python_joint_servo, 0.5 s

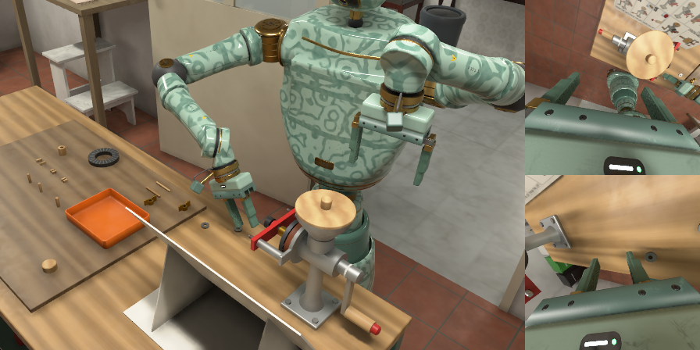R joints 85 36 -94 102 -110 61 57, 483 -50 67, 9 49 -86, -15 -85 -50, 48. L joints 127 38 -95 73 163 -140 92, 528 266 379, 0 0 -100, 0 -100 0, 110. Torso joints 329. Base. Camera 1299 457 879, -71 -41 -57, -52 85 4
right.servo_j([1.483, 0.632, -1.643, 1.777, -1.922, 1.057, 0.996])
right.gripper.move(0.048)
left.servo_j([2.212, 0.658, -1.662, 1.280, 2.842, -2.438, 1.597])
left.gripper.move(0.110)
torso.move(0.329)
base.move(0.000, 0.000, 0.000)

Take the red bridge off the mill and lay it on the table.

right.servo_j([1.294, 0.677, -1.435, 1.725, -1.669, 0.804, 0.784])
